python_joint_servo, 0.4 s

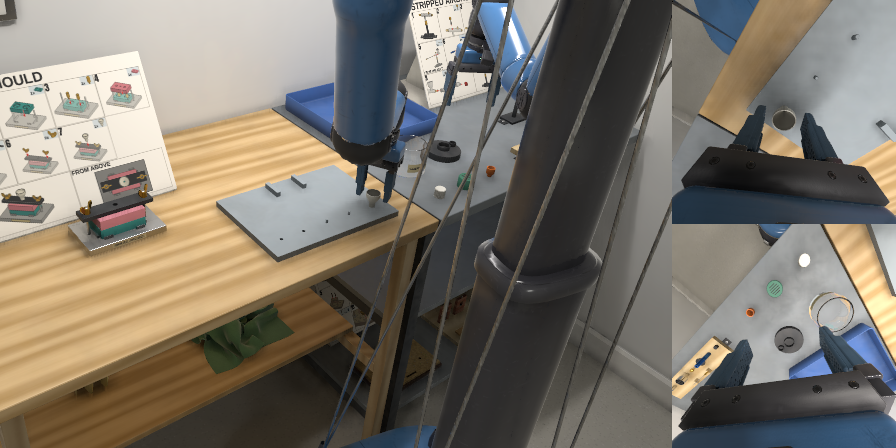R joints 15 12 99 0 -111 2, 486 -325 198, 0 0 -100, 30 96 0, 94. L joints -39 11 74 0 -85 -9, 403 -48 51, 0 0 -100, 74 67 0, 50. Torso joints 845. Base. Camera -693 681 844, 71 -42 -56, -45 -89 10
right.servo_j([0.265, 0.206, 1.732, 0.004, -1.939, 0.037])
right.gripper.move(0.094)
left.servo_j([-0.684, 0.187, 1.296, 0.002, -1.483, -0.151])
left.gripper.move(0.050)
torso.move(0.845)
base.move(0.000, 0.000, 0.000)

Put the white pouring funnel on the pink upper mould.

left.servo_j([-0.685, 0.188, 1.292, 0.002, -1.482, -0.150])
left.gripper.move(0.010)
